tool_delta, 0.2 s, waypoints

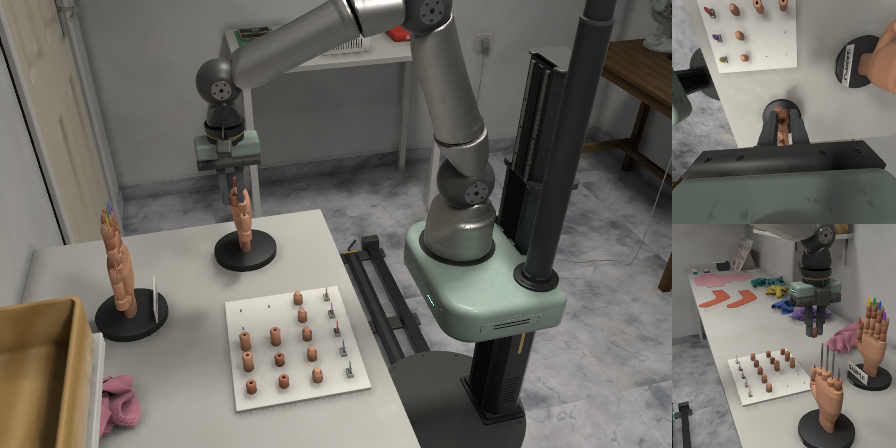R -193 620 973, 0 100 0, -97 0 -23, 17. Camera 841, 0 58 82, 100 0 0

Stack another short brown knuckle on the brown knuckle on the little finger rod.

R457495471500500502483
